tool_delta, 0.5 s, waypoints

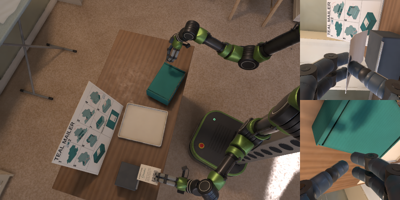R 98 1044 685, -38 82 -43, 22 -36 -90, 3, tips 0 -11 145, 12 9 146, -12 9 147. L 26 1045 24, -96 6 26, 6 100 -2, 0, tips 0 5 143, 12 -7 146, -12 -7 146. Base. Camera 1197, -1 93 37, 100 1 0

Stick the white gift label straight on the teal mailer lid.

R500500500500500500499t500501501i500500501m500500501 L610483591484518503500t500490496i500511495m500510495 B500500500
